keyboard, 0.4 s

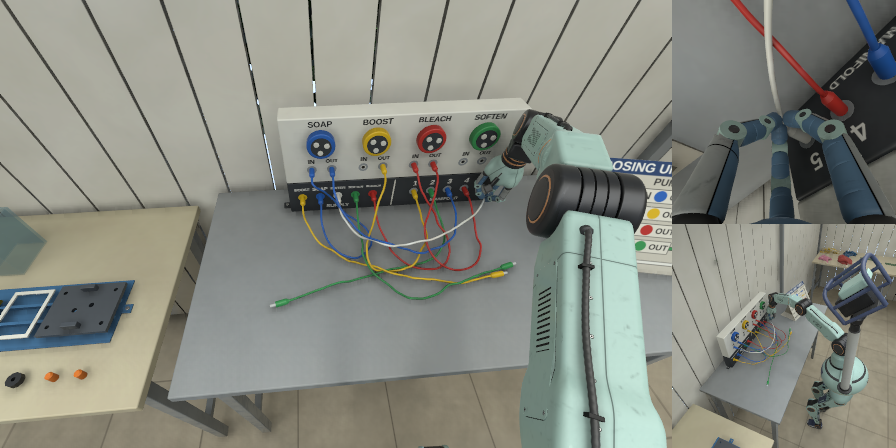R 444 611 653, -1 98 20, -26 -20 94, 2, tips 0 -10 147, 10 2 147, -6 -3 146. Base. Head -6 49. Camera 676, 0 75 66, 100 0 0

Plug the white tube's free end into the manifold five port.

> d2 f1 s13 z26
